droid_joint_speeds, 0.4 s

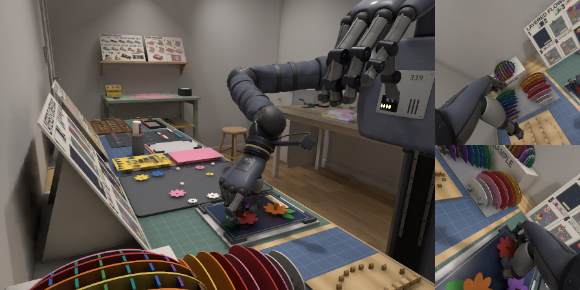R joints 84 28 -101 100 48 -58 66, 566 -29 24, 0 0 -100, 94 35 0, 24, tips 16 20 106, 16 74 108, 7 44 66, -10 41 59, -21 41 54. L joints 77 33 -35 103 51 -115 40, 563 206 315, 0 0 -100, -100 0 0, 96, tips 15 12 123, 21 -106 124, 4 -106 125, -13 -107 122, -28 -104 102. Torso joints 645. Base. Camera 896 445 345, -46 -85 -26, -88 48 2

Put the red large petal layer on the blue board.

[-0.03, 0.00, -0.01, -0.01, -0.03, 0.02, 0.01, 0.79, 0.000, 0.000, 0.000, 0.000, 0.000, 0.000, 0.000, 0.000, 0.000, 0.000, 0.000, 0.000, 0.000, 0.000, 0.000, 0.00, 0.00, 0.00, 0.00, 0.00, 0.00, 0.00, 0.00, 0.000, 0.000, 0.000, 0.000, 0.000, 0.000, 0.000, 0.000, 0.000, 0.000, 0.000, 0.000, 0.000, 0.000, 0.000, 0.000, 0.000, 0.000, 0.000]
